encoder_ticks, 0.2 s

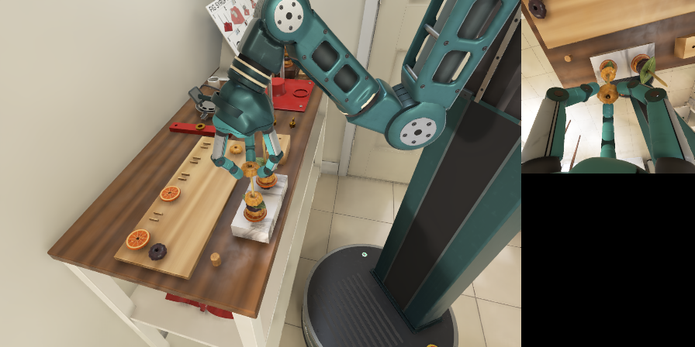R joints 22 2 134 21 -100 157, 387 -82 1011, 0 0 -100, -98 -19 0, 31, tips 0 -24 152, 21 12 152, -20 11 152. Torso joints 783. Base. Camera 478 296 1356, -20 -70 -69, -94 34 -7
2298,2072,3570,2285,912,3840,31,0,-24,152,21,12,152,-20,11,152,783,0,0,2048

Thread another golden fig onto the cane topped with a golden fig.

2299,2036,3520,2282,994,3808,16,0,-18,150,14,6,149,-13,7,149,783,0,0,2048
